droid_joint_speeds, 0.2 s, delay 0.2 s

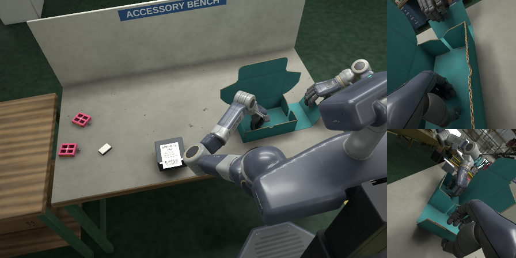R joints 52 58 -65 63 104 -88 -83, 510 -227 68, 2 29 -96, 6 96 29, 32, tips 15 22 124, 21 67 125, 4 72 125, -12 70 122, -28 72 109. L joints 30 57 -78 83 63 -68 -15, 502 44 20, -7 13 -99, -47 87 15, 24, tips 15 -27 124, 21 -66 125, 4 -66 126, -12 -67 121, -28 -69 109. Torso joints 544. Base. Camera -312 444 1172, 60 -8 -79, -22 -97 -6

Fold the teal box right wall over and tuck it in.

[0.01, 0.01, -0.03, 0.10, -0.07, 0.03, 0.08, 0.79, 0.000, 0.011, 0.000, -0.001, -0.017, 0.000, 0.000, -0.012, 0.000, 0.000, -0.015, 0.000, 0.000, -0.021, 0.000, 0.00, 0.00, 0.00, 0.00, 0.00, 0.00, 0.00, 0.63, 0.000, 0.000, 0.000, 0.000, 0.000, 0.000, 0.000, 0.000, 0.000, 0.000, 0.000, 0.000, 0.000, 0.000, 0.000, 0.000, 0.000, 0.000, 0.00]
